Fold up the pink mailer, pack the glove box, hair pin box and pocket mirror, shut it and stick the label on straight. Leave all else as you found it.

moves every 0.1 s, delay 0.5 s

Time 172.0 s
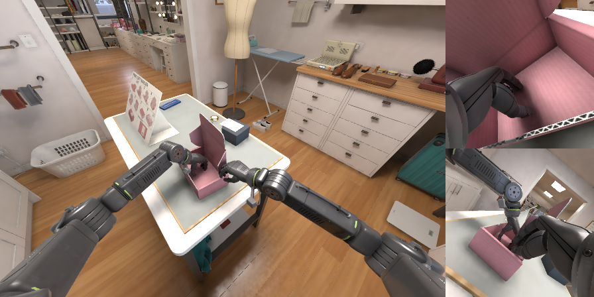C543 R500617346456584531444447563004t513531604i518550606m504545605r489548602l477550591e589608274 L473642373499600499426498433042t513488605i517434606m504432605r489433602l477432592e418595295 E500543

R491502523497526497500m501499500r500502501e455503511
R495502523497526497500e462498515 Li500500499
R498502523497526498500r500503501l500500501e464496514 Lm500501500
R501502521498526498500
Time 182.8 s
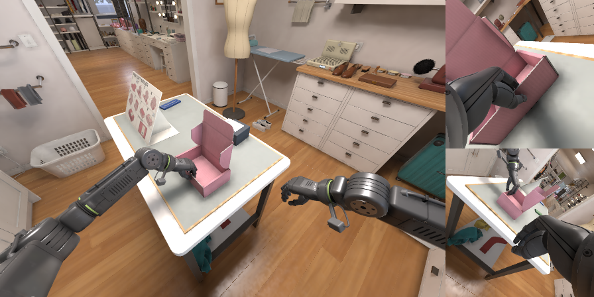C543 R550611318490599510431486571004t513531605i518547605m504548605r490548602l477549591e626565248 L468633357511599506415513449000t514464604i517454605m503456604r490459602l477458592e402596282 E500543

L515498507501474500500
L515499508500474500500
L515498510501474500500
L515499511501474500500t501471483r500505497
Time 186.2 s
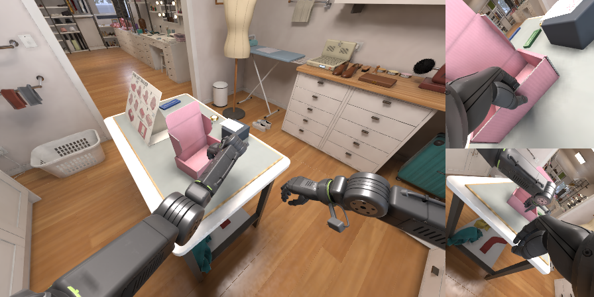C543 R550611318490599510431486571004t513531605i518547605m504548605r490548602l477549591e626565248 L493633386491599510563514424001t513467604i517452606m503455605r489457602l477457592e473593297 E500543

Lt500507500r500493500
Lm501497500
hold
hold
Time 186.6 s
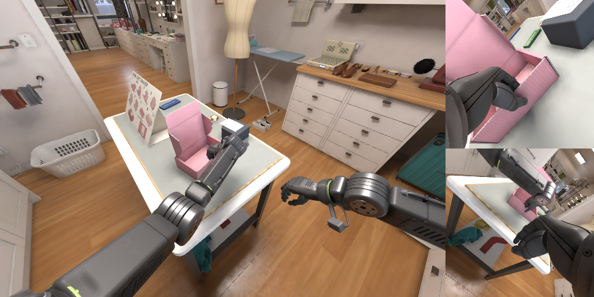C543 R550611318490599510431486571004t513531605i518547605m504548605r490548602l477549591e626565248 L493633385491599510563514424012t513472604i517447606m503449605r489449602l476449592e473593297 E500543

hold
hold
hold
L499492499500504500500
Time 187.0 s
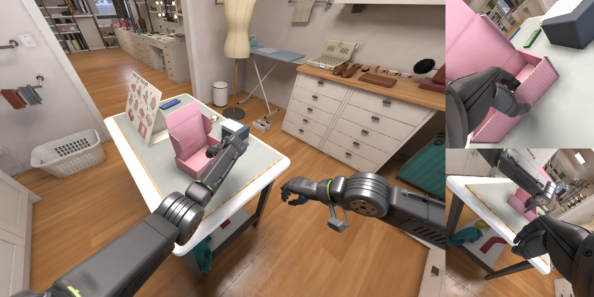C543 R550611318490599510431486571004t513531605i518547605m504548605r490548602l477549591e626565248 L493633385491599510563514424030t513482604i517439606m504439605r489439602l477438592e473593297 E500543

L499480499500511500500e496511494
L498471498501517500500e490516492
L498470498501522500500e484517493
L498474498501523500500e477514498
L498480498500524500500e472511502
L498484499500524500500e469508504
L498487499500525500500e468504505
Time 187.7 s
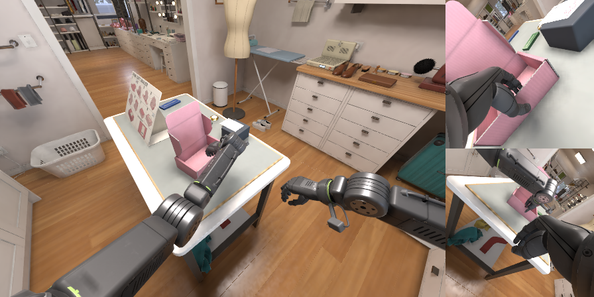C543 R550611318490599510431486571004t513531605i518547605m504548605r490548602l477549591e626565248 L493629386492599511556514419030t513482604i517439606m504439605r489439602l477438592e472595295 E500543

L499488499500525500500e467501506
L498490498500524500500e466499507
L498490497500524499500e464497508
L496491496500524499500e463495508
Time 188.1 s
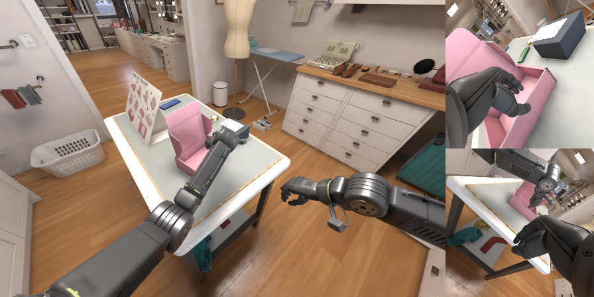C543 R550611318490599510431486571004t513531605i518547605m504548605r490548602l477549591e626565248 L493622385495599513534514407030t513482604i517439606m504439605r489439602l477438592e464600295 E500543

L493491492499524499500e460495505
L488492485499523499500e456496502
L482493475499521499500e452502494
L475495464499518499500e449508485
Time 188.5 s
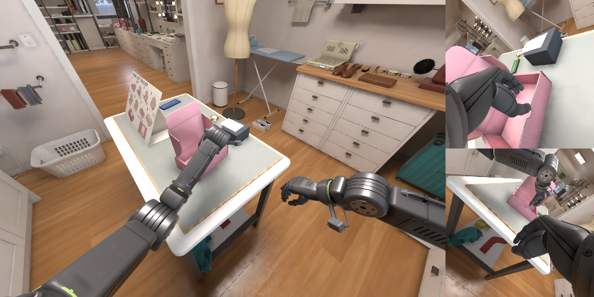C543 R550611318490599510431486571004t513531605i518547605m504548605r490548602l477549591e626565248 L493618385498599515508515401030t513482604i517439606m504439605r489439602l477438592e453600297 E500543

L469495456499515500500e445509479
L467496452499514500500e439502477
L466496451499513500500e433493477
L466497450499513500500e430483477
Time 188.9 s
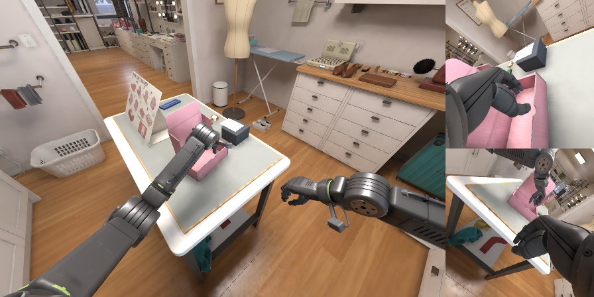C543 R550611318490599510431486571004t513531605i518547605m504548605r490548602l477549591e626565248 L491616382502599514483514403030t513482604i517439606m504439605r489439602l477438592e440600297 E500543

L465497450499513500500e432480474
L465498450498513500500e438481469
L465498450498513499500
L466497450498513499500
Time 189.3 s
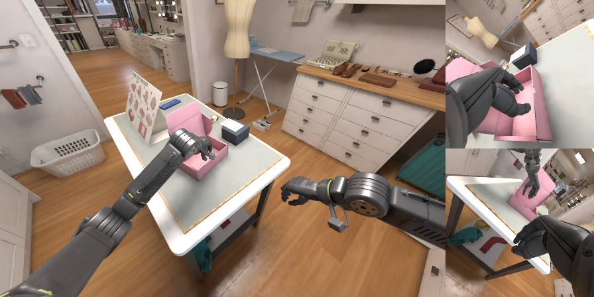C543 R550611318490599510431486571004t513531605i518547605m504548605r490548602l477549591e626565248 L481614368504599514467515407030t513482604i517439606m504439605r489439602l477438592e421601291 E500543

L466496450499513499500
L465497451499513500500
L465497451499513500500e457471453
L465497451499513500500
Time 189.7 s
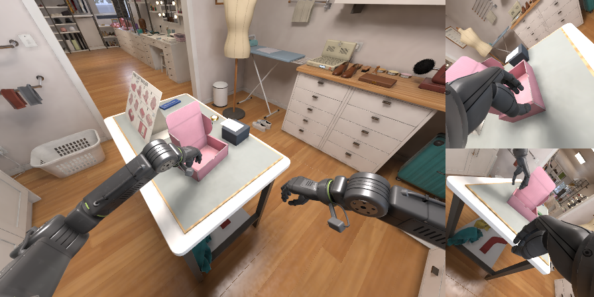C543 R550611318490599510431486571004t513531605i518547605m504548605r490548602l477549591e626565248 L471613353506599514454515412030t513482604i517439606m504439605r489439602l477438592e401596282 E500543

L466496451499512500500
L466496451499512500500
L472496459499510500500
L482497474499507500500
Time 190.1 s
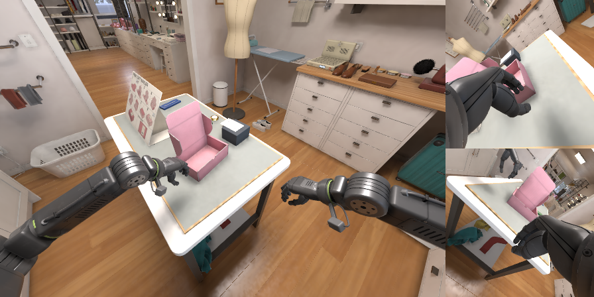C543 R550611318490599510431486571004t513531605i518547605m504548605r490548602l477549591e626565248 L460613337508599512442515420030t513482604i517439606m504439605r489439602l477438592e386588268 E500543

hold
hold
L499500499
hold
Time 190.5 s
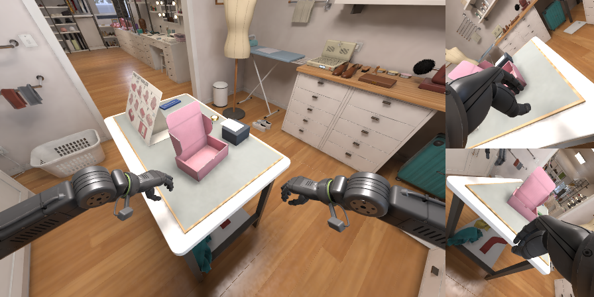C543 R550611318490599510431486571004t513531605i518547605m504548605r490548602l477549591e626565248 L450612322509599511432515429030t513482604i517439606m504439605r489439602l477438592e373571252 E500543

hold
B501498502
B502493504
B503488508
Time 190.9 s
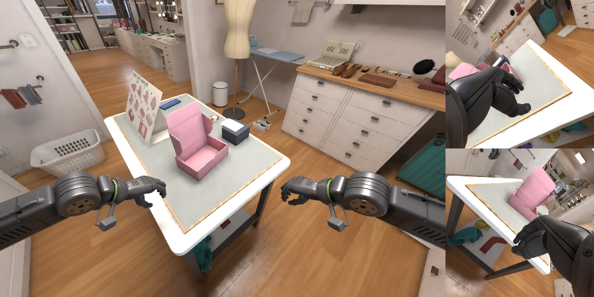C543 R550611318490599510431486571004t513531605i518547605m504548605r490548602l477549591e626565248 L448611319510599510429514431030t513482604i517439606m504439605r489439602l477438592e371566249 E500543

B504483511
B506478514
B507473517
B509469521
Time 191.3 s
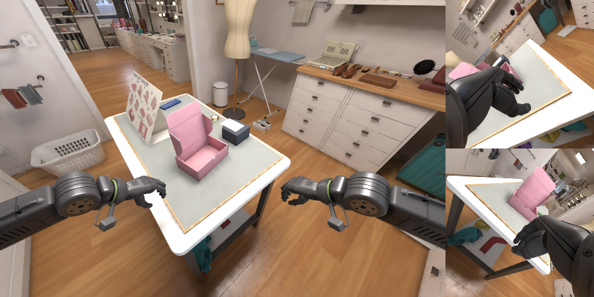C543 R550611318490599510431486571004t513531605i518547605m504548605r490548602l477549591e627565248 L448611319510599510429514431030t513482604i517439606m504439605r489439602l477438592e372566250 E500543

B510464524
B512460527
B513455529
B514452532
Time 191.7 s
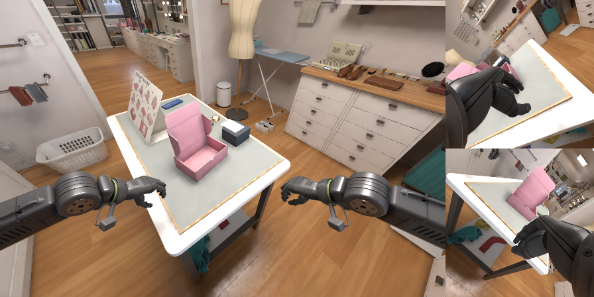C543 R550611318490599510431486571004t513531605i518547605m504548605r490548602l477549591e627566248 L448611319510599510429514431030t513482604i517439606m504439605r489439602l477438592e372566250 E500543

B515448535
B516444537
B518441539
B519438541
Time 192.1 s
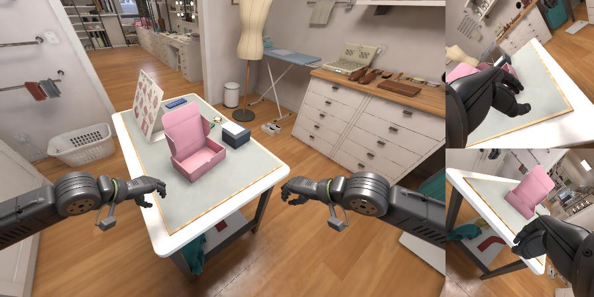C543 R550611319490599510431486571004t513531605i518547605m504548605r490548602l477549591e627566248 L448611320510599510429514431030t513482604i517439606m504439605r489439602l477438592e372566250 E500543

B520435543
B520433545
B521431546
B521429547
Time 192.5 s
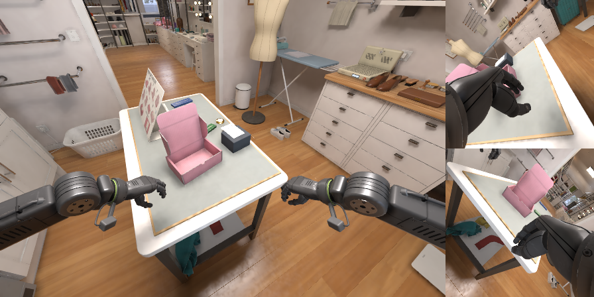C543 R550611319490599510431486571004t513531605i518547605m504548605r490548602l477549591e627566249 L448611320510599510429514431030t513482604i517439606m504439605r489439602l477438592e372566250 E500543

B522427548
B523427549
B523426550
B523425550
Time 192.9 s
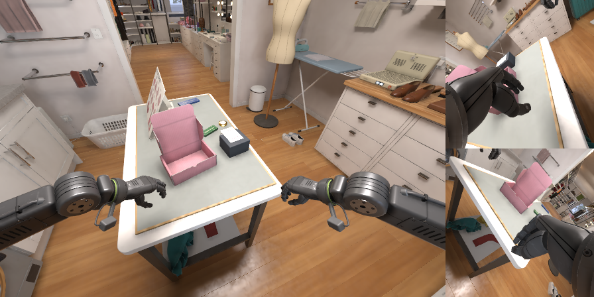C543 R550611319490599510431486571004t513531605i518547605m504548605r490548602l477549591e626566248 L448611320510599510429514431030t513482604i517439606m504439605r489439602l477438592e372566250 E500543

B523424551
B523425550
B523426550
B523426549
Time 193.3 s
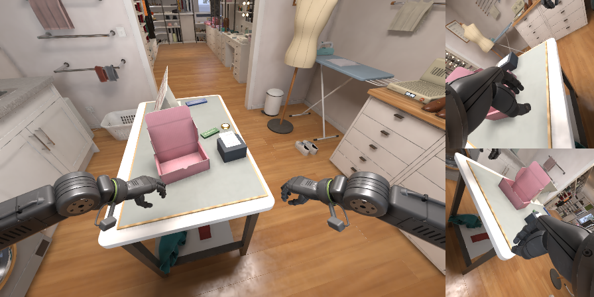C543 R550611319490599510431486571004t513531605i518547605m504548605r490548602l477549591e626566248 L448611320510599510429514431030t513482604i517439606m504439605r489439602l477438592e371566250 E500543

B523427548
B522429547
B521431546
B520433545
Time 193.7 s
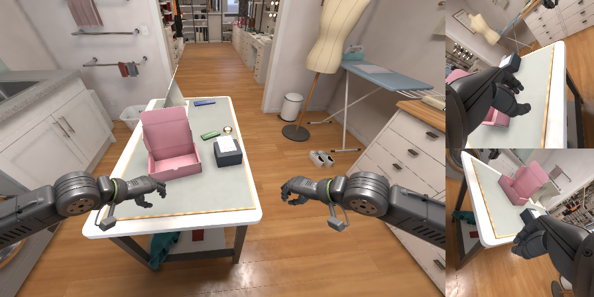C543 R550611319490599510431486571004t513531605i518547605m504548605r490548602l477549591e626566249 L448611320510599510429514431030t513482604i517439606m504439605r489439602l477438592e371566250 E500543

B519435543
B519438542
B518441540
B517444537
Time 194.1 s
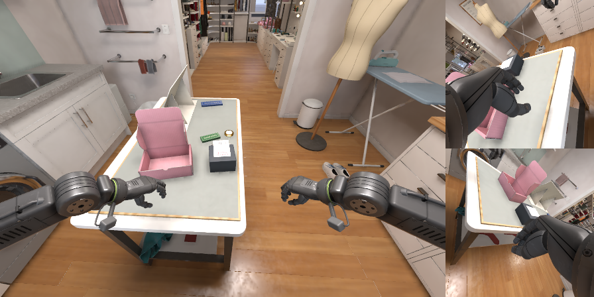C543 R550611318490599510431486571004t513531605i518547605m504548605r490548602l477549591e626566248 L448611319510599510429514431030t513482604i517439606m504439605r489439602l477438592e371566250 E500543

B515448534
B514452532
B513456530
B511459527
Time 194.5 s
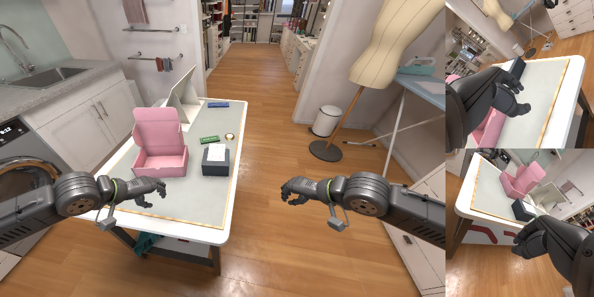C543 R550611319490599510431486571004t513531605i518547605m504548605r490548602l477549591e626566248 L448611320510599510429514431030t513482604i517439606m504439605r489439602l477438592e371566250 E500543

B510464524
B509469521
B508473517
B506478514
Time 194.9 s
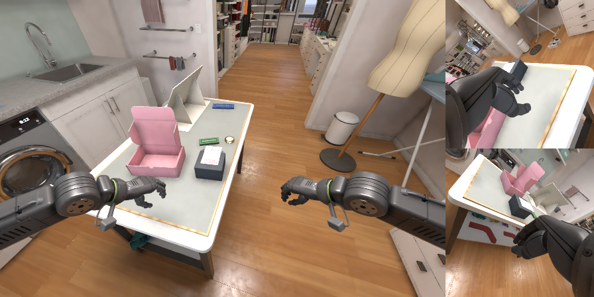C543 R550611318490599510431486571004t513531605i518547605m504548605r490548602l477549591e626565248 L448611319510599510429514431030t513482604i517439606m504439605r489439602l477438592e371566250 E500543

B504483511
B503488508
B502493505
B501497503
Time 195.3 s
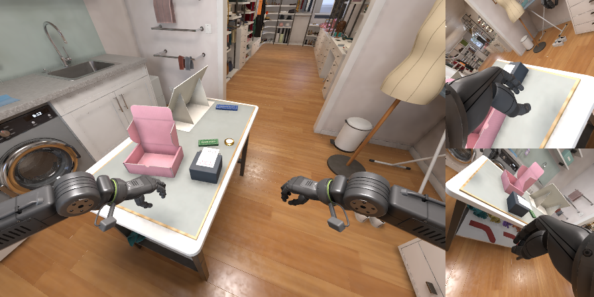C543 R550611318490599510431486571004t513531605i518547605m504548605r490548602l477549591e626565248 L448611319510599510429514431030t513482604i517439606m504439605r489439602l477438592e371566249 E500543

B502495505
B505490510
B509483518
B512477525
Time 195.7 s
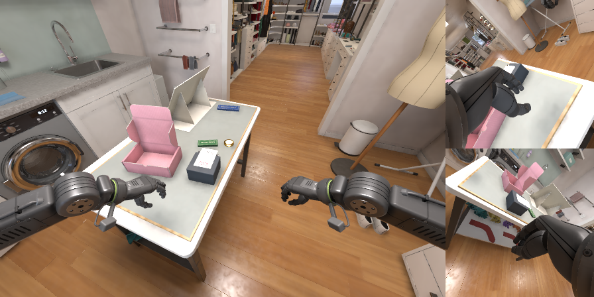C543 R550611318490599510431486571004t513531605i518547605m504548605r490548602l477549591e626565248 L448611319510599510429514431030t513482604i517439606m504439605r489439602l477438592e371566250 E500543

B515471531
B518466537
B522460543
B525455549
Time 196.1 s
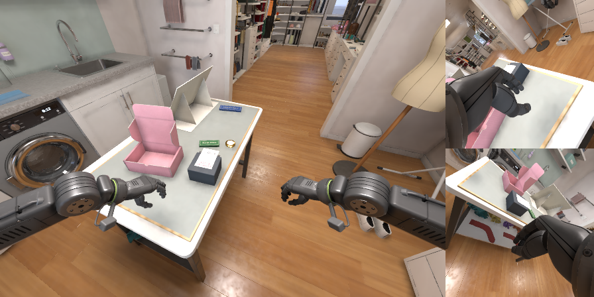C543 R551611319490599510431486571004t513531605i518547605m504548605r490548602l477549591e627566249 L448611320510599510429514431030t513482604i517439606m504439605r489439602l477438592e373566250 E500543

B527451554
B529447558
B532443562
B534440565
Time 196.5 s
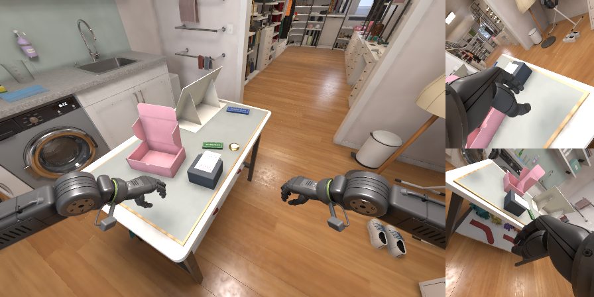C543 R550611319490599510431486571004t513531605i518547605m504548605r490548602l477549591e627566249 L448611320510599510429514431030t513482604i517439606m504439605r489439602l477438592e372566250 E500543

B536438568
B537437571
B538435572
B538434573
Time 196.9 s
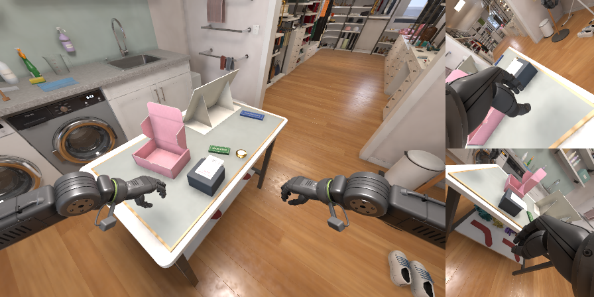C543 R550611319490599510431486571004t513531605i518547605m504548605r490548602l477549591e627566249 L448611320510599510429514431030t513482604i517439606m504439605r489439602l477438592e372566250 E500543

B538434573
B538434573
B537435572
B536436570
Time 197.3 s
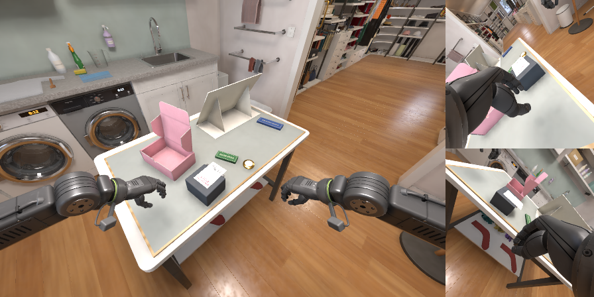C543 R550611319490599510431486571004t513531605i518547605m504548605r490548602l477549591e626566249 L448611320510599510429514431030t513482604i517439606m504439605r489439602l477438592e371566250 E500543

B535439567
B534441564
B532444561
B529448557
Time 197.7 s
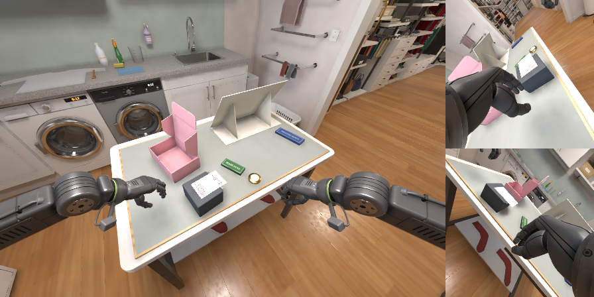C543 R550611319490599510431486571004t513531605i518547605m504548605r490548602l477549591e626566248 L448611320510599510429514431030t513482604i517439606m504439605r489439602l477438592e371566250 E500543

B526453553
B524457548
B521461542
B517467535
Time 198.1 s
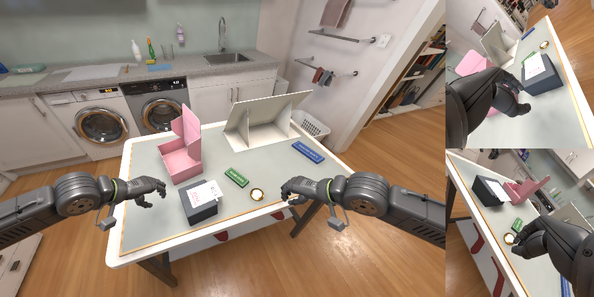C543 R550611318490599510431486571004t513531605i518547605m504548605r490548602l477549591e626566248 L448611319510599510429514431030t513482604i517439606m504439605r489439602l477438592e371566250 E500543

B514473529
B511479523
B508485517
B504491510
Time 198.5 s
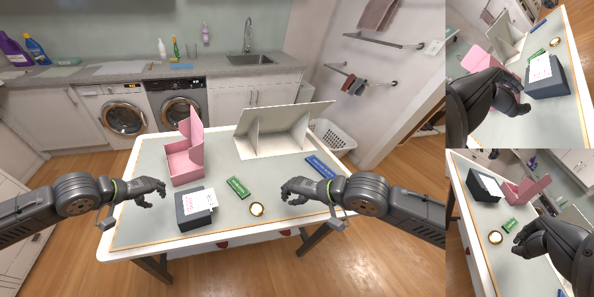C543 R550611318490599510431486571004t513531605i518547605m504548605r490548602l477549591e626565248 L448611319510599510429514431030t513482604i517439606m504439605r489439602l477438592e371566249 E500543

hold
hold
hold
hold
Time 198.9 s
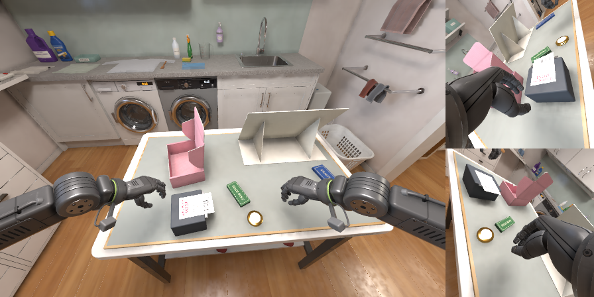C543 R550611318490599510431486571004t513531605i518547605m504548605r490548602l477549591e626565248 L447611319510599510429514431030t513482604i517439606m504439605r489439602l477438592e371565249 E500543

hold
hold
hold
hold
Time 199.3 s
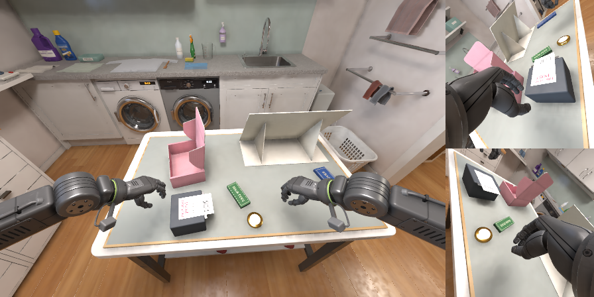C543 R550611318490599510431486571004t513531605i518547605m504548605r490548602l477549591e626565248 L448611319510599510429514431030t513482604i517439606m504439605r489439602l477438592e372566250 E500543

L497503516500507500500
L494506534500514500500
L493509549500520500500
L493509554500522500500
L494509554501523500500
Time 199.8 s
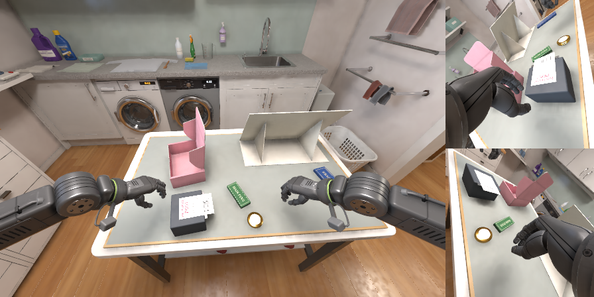C543 R550611318490599510431486571004t513531605i518547605m504548605r490548602l477549591e626565248 L448611319510599510429514431030t513482604i517439606m504439605r489439602l477438592e371566249 E500543

L494508553501523500500
L494509553501523500500
L494509553501523500500e538511556
L494510554501523500500e539498559
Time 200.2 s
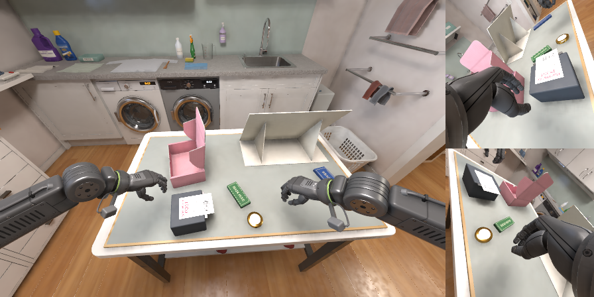C543 R550611319490599510431486571004t513531605i518547605m504548605r490548602l477549591e626566248 L446614330511599508420513441030t513482604i517439606m504439605r489439602l477438592e377577258 E500543

L493509554501523500500e541485561
L493509552501522501500e545477561
L495509548501521501500e549463563
L494505537501515501500e542461551
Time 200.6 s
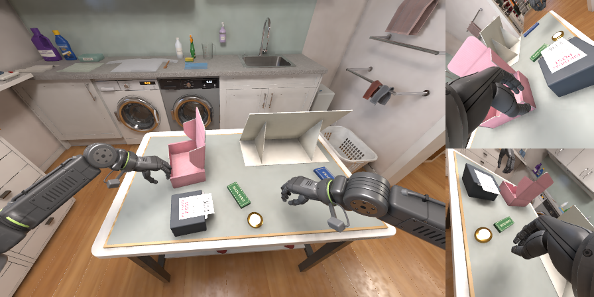C543 R550611318490599510431486571004t513531605i518547605m504548605r490548602l477549591e626565248 L444617347513599504408514463030t513482604i517439606m504439605r489439602l477438592e388586274 E500543

L494500523502508502500e526469532
L494497511
hold
hold
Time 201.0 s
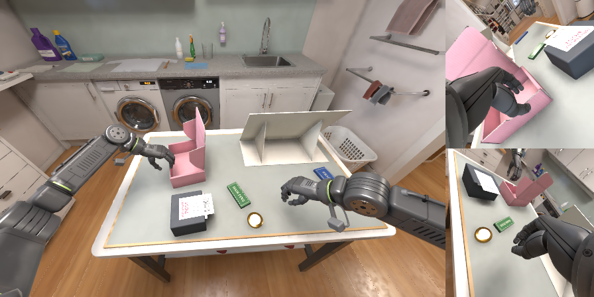C543 R550611318490599510431486571004t513531605i518547605m504548605r490548602l477549591e626565248 L442620364515599500402515488030t513482604i517439606m504439605r489439602l477438592e402580293 E500543

hold
L500512499
L500523499e510505505
L500533499
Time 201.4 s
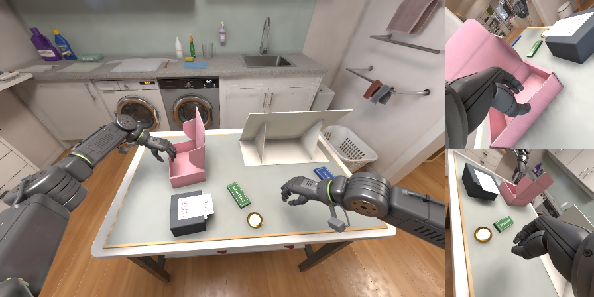C543 R550611318490599510431486571004t513531605i518547605m504548605r490548602l477549591e626565247 L441621372514599500401514498030t513482604i517439606m504439605r489439602l477438592e408572301 E500543

L500534499
L500525499
hold
hold
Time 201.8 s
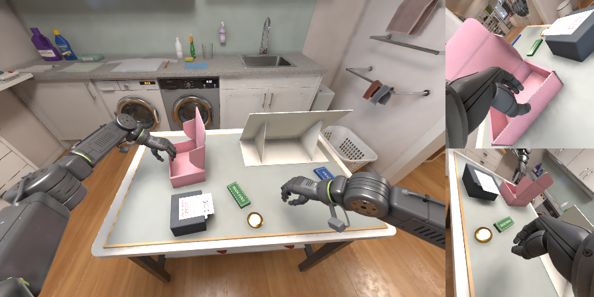C543 R550611318490599510431486571004t513531605i518547605m504548605r490548602l477549591e626565248 L441623372514599500401514498030t513482604i517439606m504439605r489439602l477438592e409573301 E500543

hold
hold
Lt500497500i501504500m500503500r500503500l500502500
Lt500495500i501506500m500505500r500505500l500504500
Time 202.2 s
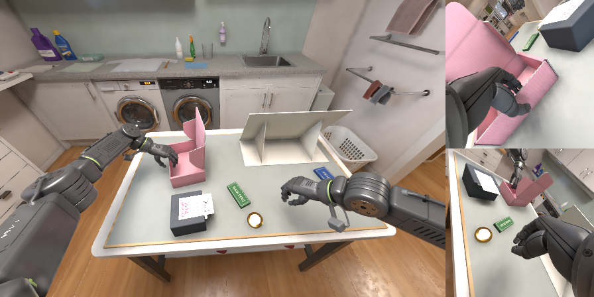C543 R550611318490599510431486571004t513531605i518547605m504548605r490548602l477549591e626565247 L441633372514599500401514498030t513482604i517439606m504439605r489439602l477438592e413576303 E500543

Li500506500r500505500
Lt500496500i500506500m500505500r500505500l500505500
Lt500497500i500506500m500505500r500505500l500505500
Lt500497500i500506500m500505500r500505500l500506500
